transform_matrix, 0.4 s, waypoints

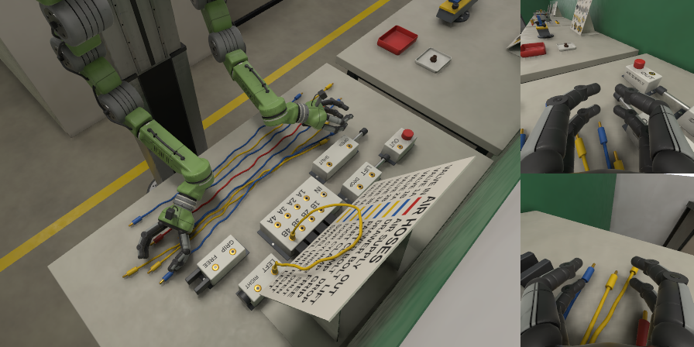R 466 -383 38, 35 -87 -34, -90 -41 13, 69, tips 18 -43 146, 18 42 146, -18 43 147, -18 -44 147. L 511 324 91, 47 82 -34, 87 -50 0, 20, tips 18 18 146, 18 -18 147, -18 -18 147, -18 18 147. Base. Camera 903 -415 939, -41 38 -83, 69 72 -1
right matrix: 0.251 -0.901 0.353 0.466 -0.259 -0.414 -0.873 -0.383 0.933 0.128 -0.337 0.038; gripper: 0.069; thumb: 0.018 -0.043 0.146; index: 0.018 0.042 0.146; middle: -0.018 0.043 0.147; ring: -0.018 -0.044 0.147
left matrix: 0.168 0.868 0.467 0.511 0.293 -0.496 0.817 0.324 0.941 0.000 -0.338 0.091; gripper: 0.020; thumb: 0.018 0.018 0.146; index: 0.018 -0.018 0.147; middle: -0.018 -0.018 0.147; ring: -0.018 0.018 0.147
base: 0.000 0.000 0.000

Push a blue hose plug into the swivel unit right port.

right matrix: 0.227 -0.920 0.319 0.470 -0.277 -0.375 -0.885 -0.390 0.934 0.113 -0.340 0.058; gripper: 0.057; thumb: 0.018 -0.034 0.146; index: 0.018 0.033 0.146; middle: -0.018 0.035 0.147; ring: -0.018 -0.035 0.147
left matrix: 0.164 0.876 0.454 0.511 0.295 -0.482 0.825 0.322 0.941 -0.001 -0.338 0.091; thumb: 0.018 0.018 0.147; middle: -0.018 -0.017 0.146; ring: -0.018 0.019 0.147
